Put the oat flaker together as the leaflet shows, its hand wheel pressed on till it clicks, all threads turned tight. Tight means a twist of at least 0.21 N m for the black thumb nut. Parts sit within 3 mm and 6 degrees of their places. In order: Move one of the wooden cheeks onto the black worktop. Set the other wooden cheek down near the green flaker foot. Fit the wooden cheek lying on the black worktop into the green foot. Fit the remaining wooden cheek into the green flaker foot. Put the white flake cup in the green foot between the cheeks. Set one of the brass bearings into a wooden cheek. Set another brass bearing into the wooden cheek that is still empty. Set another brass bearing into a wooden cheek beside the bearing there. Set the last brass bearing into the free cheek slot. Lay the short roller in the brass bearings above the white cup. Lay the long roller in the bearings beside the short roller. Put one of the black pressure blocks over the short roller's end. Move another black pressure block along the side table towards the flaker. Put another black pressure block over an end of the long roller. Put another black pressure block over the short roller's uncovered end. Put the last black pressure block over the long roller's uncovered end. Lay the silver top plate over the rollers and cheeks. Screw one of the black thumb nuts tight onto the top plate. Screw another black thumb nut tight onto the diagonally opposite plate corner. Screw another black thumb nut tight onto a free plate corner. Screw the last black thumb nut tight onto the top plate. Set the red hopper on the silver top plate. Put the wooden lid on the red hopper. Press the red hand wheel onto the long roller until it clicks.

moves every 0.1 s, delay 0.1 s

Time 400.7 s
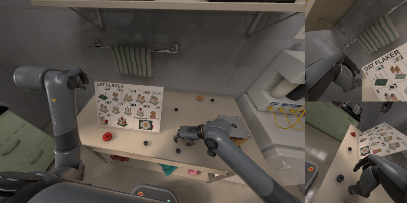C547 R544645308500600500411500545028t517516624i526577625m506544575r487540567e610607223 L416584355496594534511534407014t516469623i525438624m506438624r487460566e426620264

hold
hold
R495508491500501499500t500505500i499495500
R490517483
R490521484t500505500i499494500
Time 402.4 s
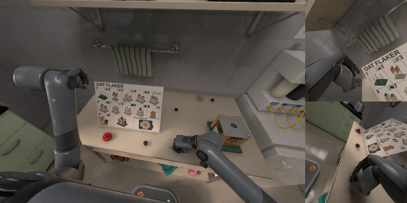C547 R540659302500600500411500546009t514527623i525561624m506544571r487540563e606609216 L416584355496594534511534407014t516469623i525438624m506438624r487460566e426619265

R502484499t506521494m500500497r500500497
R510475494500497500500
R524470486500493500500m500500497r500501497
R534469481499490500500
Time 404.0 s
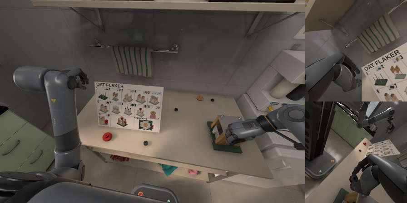C547 R598620301500600500400500505010t515526623i525561625m506545563r487542557e627581217 L416584355496594534511534407014t516469623i525438624m506438624r487460566e426620264

R546483517500494499500
R543487517500495499500t506521494r500501500e507484526
R539492516500495499500e507480524 L500500501
R529499511500496499500e504486518
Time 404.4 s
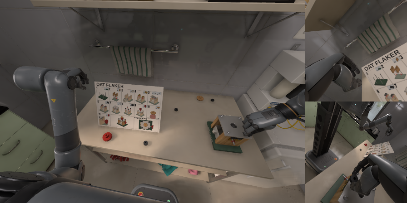C547 R618613309500600500400500497010t516526623i525561625m506545563r486543557e629575228 L416584355496594534511534407014t516469623i525438624m506438624r487460566e426620265

R513507505
R503509500
hold
hold
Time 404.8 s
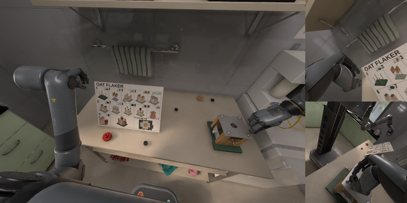C547 R623616311500600500400500494010t516526623i525561625m506545563r486543557e629574230 L416584355496594534511534407014t516469623i525438624m506438624r487460566e426619265

hold
hold
hold
hold
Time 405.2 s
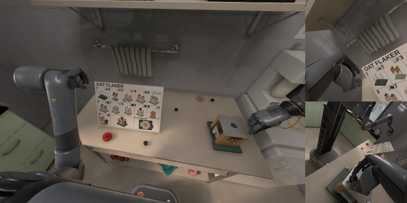C547 R623616311501600500400501494010t516526623i525561625m506545563r486543557e629574230 L416584355496594534511534407014t516469623i525438624m506438624r487460566e426619265

R499506501499502501500
R499511501498503501500
R500509501498502501500
hold
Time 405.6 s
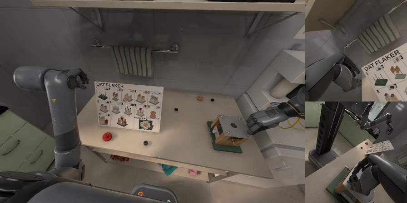C547 R623619311499600498400499497010t516526623i525561625m506545563r486543557e629576231 L416584355496594534511534407014t516469623i525438624m506438624r487460566e426619265

hold
hold
R500500500
R500502500
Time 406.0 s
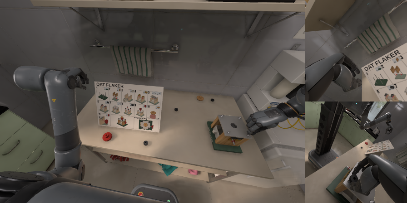C547 R623619311499600498400499497010t516526623i525561625m506545563r486543557e629576231 L416584355496594534511534407014t516469623i525438624m506438624r487460566e426619265

R500503500
R500504500
R500505500
R500506500t506521494
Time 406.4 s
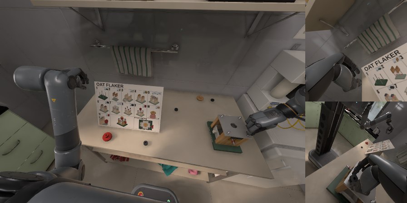C547 R623621311499600498400499497010t516526623i525561625m506545563r486543557e629576231 L416584355496594534511534407014t516469623i525438624m506438624r487460566e426619265

R500506500
R499506500
R499506499
R500506499
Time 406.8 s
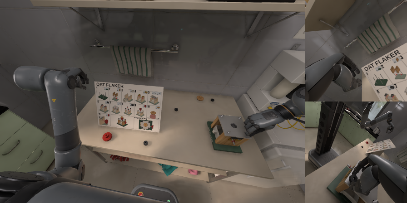C547 R623623311499600498400499497011t517526623i525561625m506545563r486543557e628577231 L416584355496594534511534407014t516469623i525438624m506438624r487460566e426619265

R500505500
R499499500
hold
hold
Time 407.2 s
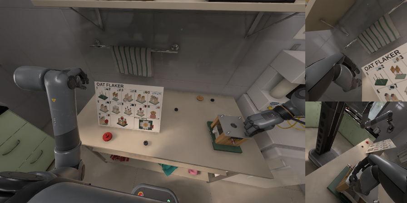C547 R623623311499600498400499497011t518526623i525561625m506545563r486543557e628578231 L416584355496594534511534407014t516469623i525438624m506438624r487460566e426619265

hold
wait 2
Rt502512497i499489496
R499499501t500501500i500499500
R498499506t500499500i500501500
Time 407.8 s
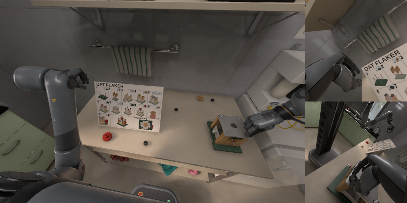C547 R623623311499600498400499497011t517525623i525561625m506545563r486543557e628578231 L416584355496594534511534407014t516469623i525438624m506438624r487460566e426619265

R496499511t500499500i500501500
R490499509t500499500i500502500
R486499502t500499500i500503500
R492500493i500502500
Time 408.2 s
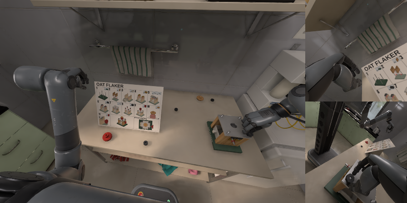C547 R620623314499600498400499497017t517521624i525563625m506545563r486543557e628578233 L416584355496594534511534407014t516469623i525438624m506438624r487460566e426619265

R500500486t501502499
R502500481t503505499
R503500480t506507499
R514500488t508511499
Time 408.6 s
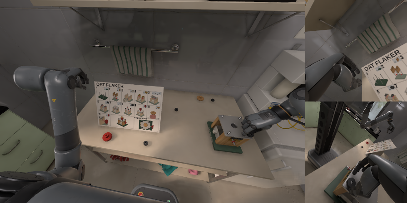C547 R620623309500600498400499497025t512513623i525565625m506545563r486543557e628577227 L416584355496594534511534407014t516469623i525438624m506438624r487460566e425619264

R524499500t507511499
R517499511t502505500i500503500m500499502r500499502
R503501516t498502501m500500506r500498505
R498501520t497500501m500500506
